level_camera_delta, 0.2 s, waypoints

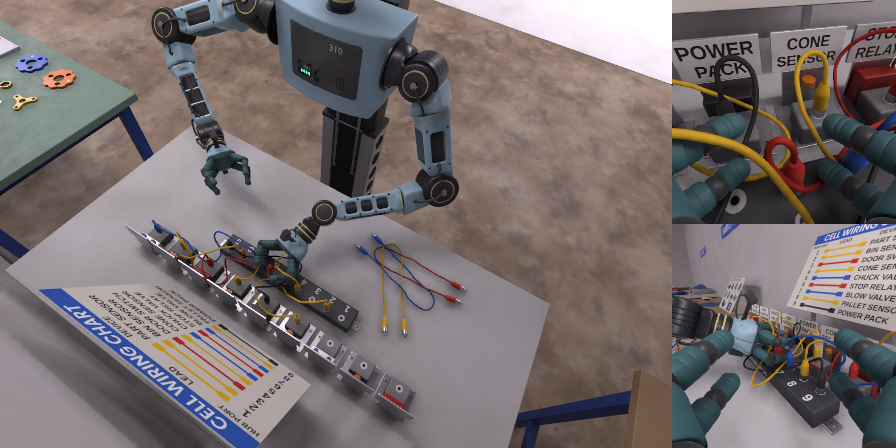R -236 775 625, 44 -9 -89, -90 0 -44, 70, tips 19 -43 129, 19 43 129, -19 43 129, -19 -43 129. L -128 864 395, -67 37 -64, -69 0 72, 47, tips 19 32 116, 19 -32 116, -19 -32 116, -19 33 116. Base. Camera 930, 5 84 54, 100 -6 0

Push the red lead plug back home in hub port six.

R500500500500500500499t500500499i500499500m500500500r500500500 L514496514499500500501t500500500i500499500m500500499r500502500 B500500500
